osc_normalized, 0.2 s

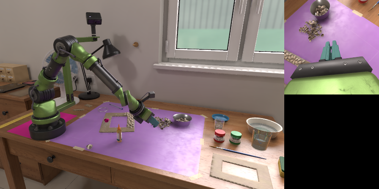R 532 139 85, 42 57 -71, 80 -60 0, 9. Camera 755 -638 502, -33 89 -32, 94 35 0

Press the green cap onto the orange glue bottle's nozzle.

[-0.171, -0.053, 0.198, -0.001, -0.003, -0.038, 0.99]
